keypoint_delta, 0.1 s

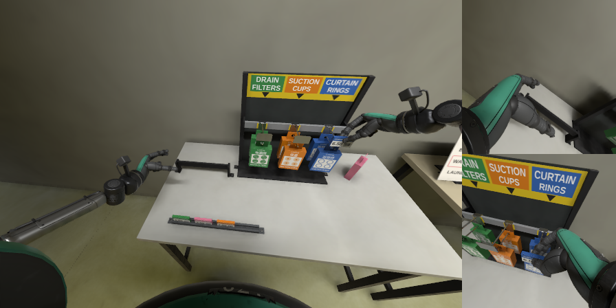R 395 325 423, -50 86 10, 18 -1 98, 4, tips 16 36 124, 24 55 126, 7 56 125, -10 43 56, -22 42 51. L -258 464 450, 76 38 52, 57 -1 -82, 96, tips 15 12 123, 24 -105 125, 6 -107 125, -10 -40 66, -21 -39 59. Base. Head 6 43. Camera 653, 0 69 73, 100 0 0

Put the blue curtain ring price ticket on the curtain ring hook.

R500500500501500505499500496t500499500i500500500r500499500l500500500 L500500500t500500500i500500500m500500500r500500500l500500500 B500500500
